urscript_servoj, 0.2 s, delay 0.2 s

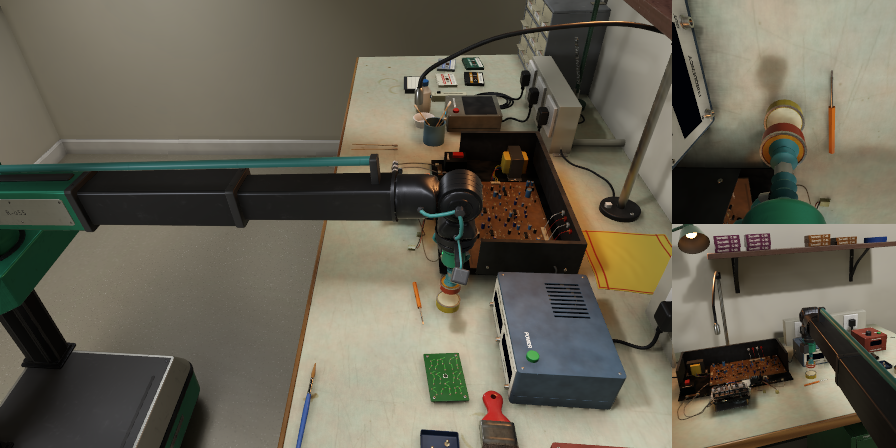R joints 5 95 285 241 0 -95 -109, 1050 -87 60, 1 1 -100, -97 -24 -1, 0. Torso joints 524. Camera 950 -748 721, -12 77 -62, 99 11 -6
servoj([0.0877, 1.6587, 0.285, 0.241, 0.0068, -1.6523, -1.8966])
rq_move(255)
set_torso([0.524])

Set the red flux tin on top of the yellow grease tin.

servoj([0.0866, 1.6308, 0.285, 0.241, -0.0032, -1.6320, -1.8963])
